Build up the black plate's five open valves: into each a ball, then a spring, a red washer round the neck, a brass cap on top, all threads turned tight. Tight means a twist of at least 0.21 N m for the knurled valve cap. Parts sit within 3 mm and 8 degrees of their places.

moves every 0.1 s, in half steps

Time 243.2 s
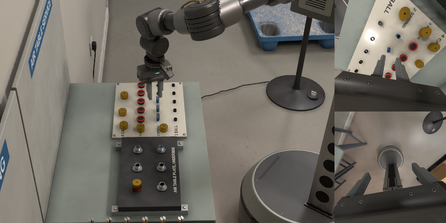C539 R606713747500600500561500579110e626630804 L490790635500600500407500464026e524691595

L513528556
L508534532
L504532514
L502524502
L500512500
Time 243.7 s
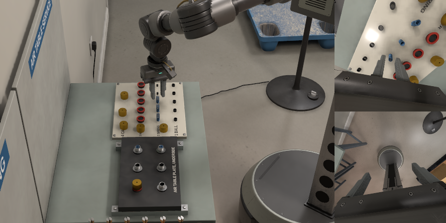C539 R606713747500600500561500579110e626630804 L492797644500600500407500464026e521695602

hold
L500500500
hold
L500500500500500502483
hold
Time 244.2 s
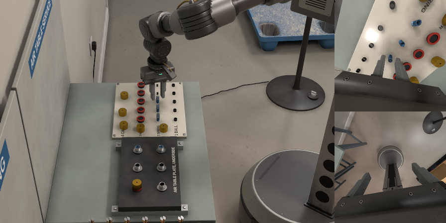C539 R606713747500600500561500579110e626630804 L492798644500600500407500464026e521695602

L500500500500500500500
hold
L500496500
L500484500
L500468498
